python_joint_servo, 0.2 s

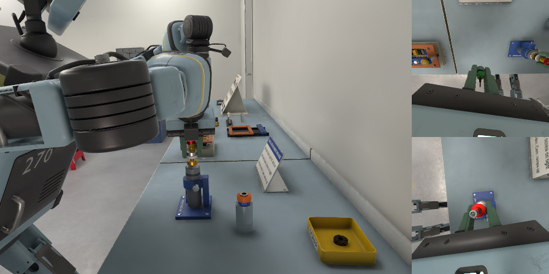R joints 125 13 -90 101 -78 65 -14, 424 99 160, -8 44 -90, 98 18 0, 26. L joints 146 64 -91 113 111 -107 42, 426 325 275, -1 0 -100, -18 -98 0, 16. Torso joints 378. Base. Camera 543 -631 386, -11 96 -25, 99 10 -4
right.servo_j([2.178, 0.227, -1.568, 1.758, -1.361, 1.129, -0.240])
right.gripper.move(0.026)
left.servo_j([2.542, 1.114, -1.582, 1.970, 1.932, -1.860, 0.726])
left.gripper.move(0.016)
torso.move(0.378)
base.move(0.000, 0.000, 0.000)

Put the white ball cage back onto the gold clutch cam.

right.servo_j([2.164, 0.227, -1.579, 1.761, -1.379, 1.118, -0.240])
right.gripper.move(0.000)
left.gripper.move(0.000)
